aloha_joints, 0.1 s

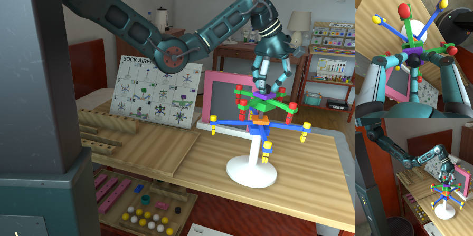R joints 70 47 79 -13 -88 -163, 254 -544 1091, 0 0 -100, 1 100 0, 34, tips 0 -25 152, 22 13 153, -22 13 152. Torso joints 771. Base. Camera -530 -294 1340, 91 1 -42, 3 -100 3
[1.217, 0.812, 1.387, -0.232, -1.534, -2.846, 0.23, 0.000, -0.025, 0.152, 0.022, 0.013, 0.153, -0.022, 0.013, 0.152, 0.771, 0.000, 0.000, 0.000]

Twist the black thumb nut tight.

[1.199, 0.822, 1.365, -0.319, -1.554, -2.730, 0.19, 0.000, -0.022, 0.151, 0.017, 0.010, 0.151, -0.019, 0.010, 0.151, 0.771, 0.000, 0.000, 0.000]
